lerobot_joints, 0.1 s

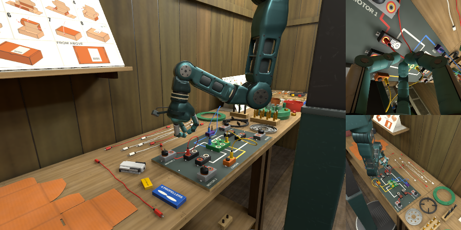R joints -49 -2 119 5 -106 129, 293 162 131, 19 -46 -87, 12 -86 49, 8, tips 0 -15 150, 10 6 149, -9 5 149. Torso joints 765. Base. Camera -172 689 396, 69 -68 -27, -71 -71 -3
{"j1.pos": -49.4, "j2.pos": -1.7, "j3.pos": 119.1, "j4.pos": 4.8, "j5.pos": -106.0, "j6.pos": 129.2, "grip.pos": 6, "thumb_x.pos": 0.0, "thumb_y.pos": -15.1, "thumb_z.pos": 150.2, "index_x.pos": 9.7, "index_y.pos": 5.6, "index_z.pos": 149.1, "middle_x.pos": -9.3, "middle_y.pos": 5.4, "middle_z.pos": 149.3, "t1.pos": 764.8, "forward.pos": 0.0, "left.pos": 0.0, "turn_left.pos": 0.0}

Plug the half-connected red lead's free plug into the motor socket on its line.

{"j1.pos": -53.2, "j2.pos": -5.1, "j3.pos": 124.4, "j4.pos": 1.0, "j5.pos": -105.9, "j6.pos": 116.4, "grip.pos": 9, "thumb_x.pos": 0.0, "thumb_y.pos": -15.9, "thumb_z.pos": 151.2, "index_x.pos": 11.9, "index_y.pos": 6.6, "index_z.pos": 150.5, "middle_x.pos": -11.5, "middle_y.pos": 6.4, "middle_z.pos": 150.8, "t1.pos": 764.8, "forward.pos": -0.2, "left.pos": 0.0, "turn_left.pos": 0.0}
